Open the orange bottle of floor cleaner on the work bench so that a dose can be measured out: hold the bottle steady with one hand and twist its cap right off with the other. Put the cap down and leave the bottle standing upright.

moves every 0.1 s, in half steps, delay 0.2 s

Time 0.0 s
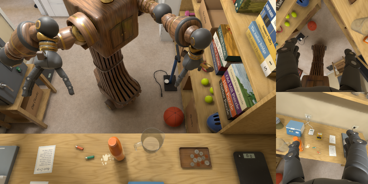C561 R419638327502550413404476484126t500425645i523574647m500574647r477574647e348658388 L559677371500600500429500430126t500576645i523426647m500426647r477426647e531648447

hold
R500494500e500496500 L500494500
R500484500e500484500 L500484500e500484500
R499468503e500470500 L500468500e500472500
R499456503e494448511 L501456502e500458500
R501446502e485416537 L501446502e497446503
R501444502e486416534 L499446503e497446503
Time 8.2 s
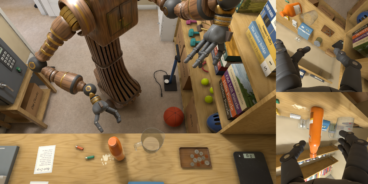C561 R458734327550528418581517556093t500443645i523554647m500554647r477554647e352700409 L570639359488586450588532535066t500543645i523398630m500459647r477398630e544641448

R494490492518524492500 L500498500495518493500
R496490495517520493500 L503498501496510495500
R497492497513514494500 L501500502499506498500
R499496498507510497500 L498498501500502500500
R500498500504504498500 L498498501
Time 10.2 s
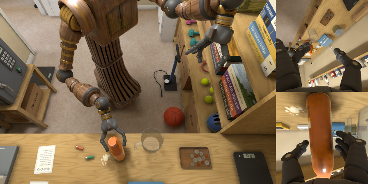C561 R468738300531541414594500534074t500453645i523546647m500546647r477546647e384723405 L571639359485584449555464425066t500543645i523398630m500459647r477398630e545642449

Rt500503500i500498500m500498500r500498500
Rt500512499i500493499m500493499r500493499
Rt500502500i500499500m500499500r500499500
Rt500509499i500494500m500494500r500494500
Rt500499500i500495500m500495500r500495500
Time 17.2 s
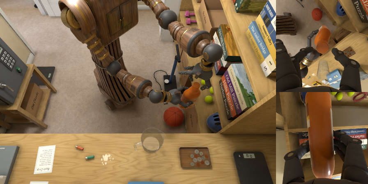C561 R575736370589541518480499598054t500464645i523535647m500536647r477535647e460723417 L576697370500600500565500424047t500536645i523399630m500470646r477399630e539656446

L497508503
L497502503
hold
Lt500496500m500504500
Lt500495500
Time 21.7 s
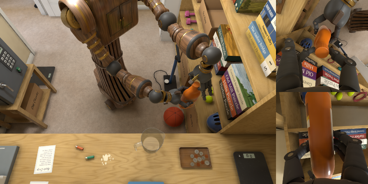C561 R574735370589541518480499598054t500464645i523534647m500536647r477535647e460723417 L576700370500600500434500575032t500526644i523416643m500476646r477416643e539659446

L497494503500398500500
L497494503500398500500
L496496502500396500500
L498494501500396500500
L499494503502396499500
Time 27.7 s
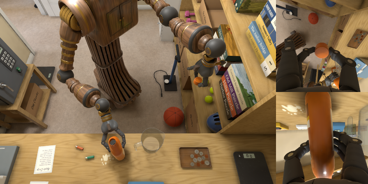C561 R469738299532541414594499534054t500464645i523535647m500536647r477535647e385723404 L576689370500600500518500402032t500526644i523416643m500476646r477416643e540651446

R498496501
hold
hold
hold
R500500500t500514498i500493499m500492499r500491499
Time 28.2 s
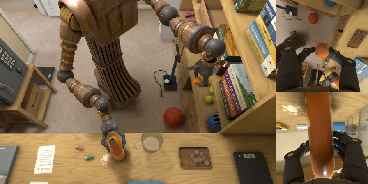C561 R468738299531541414594499534054t500464645i523535647m500536647r477535647e385723404 L576689370500600500519500402032t500526644i523416643m500476646r477416643e540651446

Rt500502500i500499500m500499500r500498500
Rt500499500i500501500m500501500r500501500
Rt500498500i500502500m500502500r500502500
Rt500497500i500503500m500503500r500503500
Rt500494500i500506500m500506500r500506500
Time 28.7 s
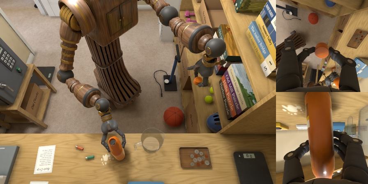C561 R469738299532541414594499534058t500462645i523536647m500537647r477537647e385723404 L576689371500600500519500402032t500526644i523416643m500476646r477416643e540651446

Rt500486500i500514500m500513500r500513500
Rt500488500i500511500m500510500r500511500
Rt500492500r500507500
hold
R500498504
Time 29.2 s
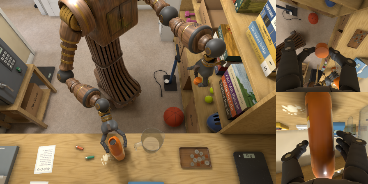C561 R468738298532541414594499534081t500450645i523549647m500549647r477549647e385723404 L576689370500600500519500402032t500526644i523416643m500476646r477416643e540651446

R496500511
R492500521
R488494533
R483490547
R479490557
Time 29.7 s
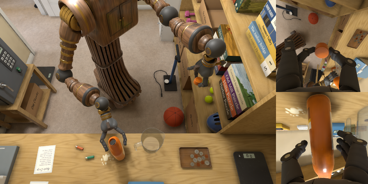C561 R467738302532541414594499534083t500449645i523549647m500550647r477550647e383722405 L576689370500600500519500402032t500526644i523416643m500476646r477416643e540651446

R479490561
R480490554
R484492544
R489494531
R495498518
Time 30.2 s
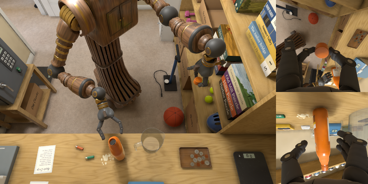C561 R462736317532541414594499534083t500448645i523549647m500550647r477550647e371718410 L576689371500600500518500402032t500526644i523416643m500476646r477416643e540651446

R497500508
hold
R500498500
hold
hold
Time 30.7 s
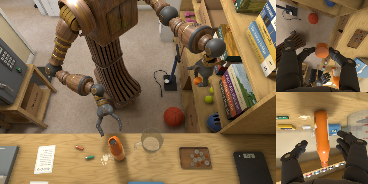C561 R461735320532541414594499534083t500448645i523549647m500550647r477550647e367717412 L576689370500600500519500402032t500526644i523416643m500476646r477416643e540651446

hold
R500500500
R502502499
hold
hold
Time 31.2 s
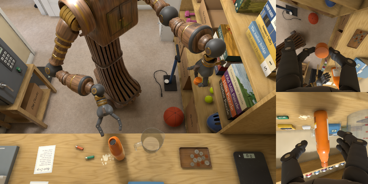C561 R461735320532541414594499534083t500448645i523549647m500550647r477550647e368717412 L576689370500600500519500402032t500526644i523416643m500476646r477416643e540651446

R498498501
hold
Rt500497501i500506500m500503501r500506500
Rt500490502i500522498m500510501r500519498
Rt500482501i500533494m500518501r500540490
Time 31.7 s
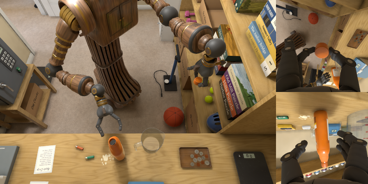C561 R461735320532541414594499534084t500448645i523550647m500550647r477550647e368717412 L576689370500600500518500402032t500526644i523416643m500476646r477416643e540651446

Rt500479499i500542485m500519499r500540487
Ri500528487m500514498r500531485
Rt500493499i500517490m500507499r500516489
Rt500496499i500508494
Rt500498499i500506495
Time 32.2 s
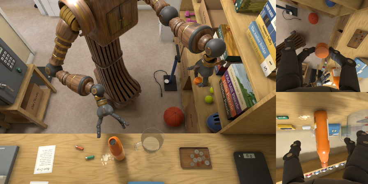C561 R461735320532541414594499534126t500426646i523595635m500572647r477597634e368717412 L576689370500600500519500402032t500526644i523416643m500476646r477416643e540651446

Ri500502498
R505500507499498498500i500503497 L498502501499500503500
R511502515502496495500 L496506502499500507500
R522508532507492491500 L494512502495502513500
R533512547509488485500 L493518503492502521500
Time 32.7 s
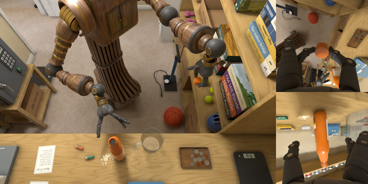C561 R462736321533541415594498535126t500424645i523600632m500574647r477602630e368717412 L576690370498600499518500402032t500526644i523416643m500476646r477416643e540651446

R542520562514484481500 L487528506490502528500
R551524574517480478500t500503500i500503498m500497500 L483532505487502532500
R553524577518478477500t500512500m500489500 L481534506484502533500
R551522578521478478500t500513500m500489499 L479534507484502533500
R551518578521478478500t500511500m500490499 L477538508485502535500
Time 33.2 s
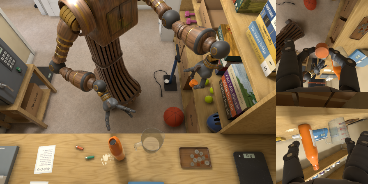C561 R473741337551543426586478546126t500426645i523601631m500572647r477602630e369721421 L572696371475596490517494402032t500526644i523416643m500476646r477416643e544658448

R549518579521478478500t500508500m500489500 L473540509485502535500
R546514576520478476500t500506500m500488500 L472542512484502533500
R545512574520478476500t500506500m500488500 L471544514484504533500
R542512571521478478500t500506500m500488500 L468546516484504533500
R538510568523478477500t500507500m500488500 L465546519484502533500
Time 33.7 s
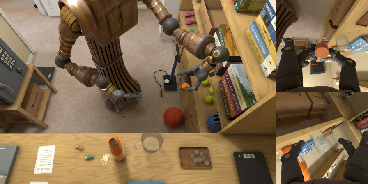C561 R487745358573542446568452555094t500441645i523603629m500553647r477602629e373726436 L564707373446581477518485403032t500526644i523416643m500476646r477416643e547675454

R537508567522478475500t500508499m500495500 L460548524484502533500
R534508564522480475500t500509500m500495500 L459550526486502532500
R532510560522482475500t500509500 L456552530486502534500
R530510559522482475500t500509500 L453552531485502535500
R526510556521480473500t500501500i500499501m500493499 L451554534485502535500
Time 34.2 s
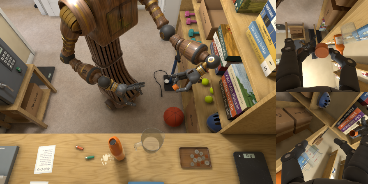C561 R497748377589532469545428553072t500451645i523603629m500541647r477602629e377729447 L553720379424557468522477405032t500526644i523415643m500476646r477415643e545694463

R522510551521480473500i500501500m500499500 L450556537486502534500
R517510549519482474500t500500499m500499500 L448556540486502532500
R513510546519484472500t500510499i500497502m500489499r500498502 L444558542486500532500
R508508540517486473500t500501500i500499500m500502500r500501500 L442560542485500535500
R505504533514488477500t500503500i500502498 L442560542485500535500
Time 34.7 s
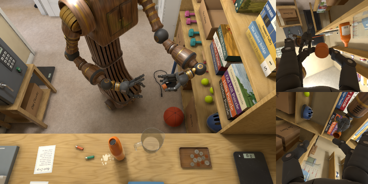C561 R504750392599513489517411542064t500455645i523603629m500537646r477602629e383731455 L539735389410525464529472409032t500526644i523415643m500476646r477415643e537712474

R501504523510490483500i500502498 L445554539487500530500
R500502515506494489500 L450548535487500525500
R501500506504496494500i500503498 L463536525490500517500
Ri500503498 L475522517494500511500
R500500500i500504496 L488510507
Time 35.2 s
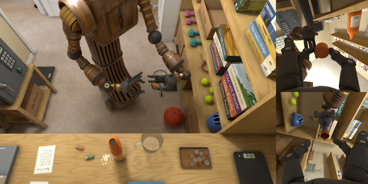C561 R505751399600497498498406533062t500459645i523598633m500539646r477602630e386732458 L524749399408494462538469413032t500526644i523415643m500476646r477415643e528722484

hold
Ri500503497 L500500500
hold
Ri500504496
Ri500504496
